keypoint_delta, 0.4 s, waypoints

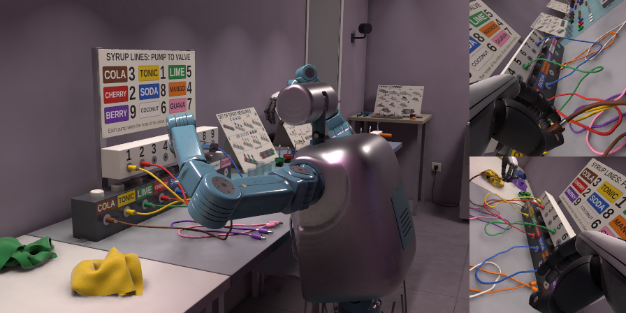R 160 233 2020, -15 98 -12, -88 -19 -44, 24, tips 15 27 124, 24 67 125, 7 66 125. L -137 337 1486, -7 97 22, 5 23 -97, 10, tips 15 -33 124, 24 -58 125, 6 -58 125. Base. Camera 520, 0 18 98, 100 0 0

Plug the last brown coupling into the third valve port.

R499500500505501502497500497t500499500i500500500m500500500 L500499500500498508501503490t503473489i496514494m499513494 B499435499
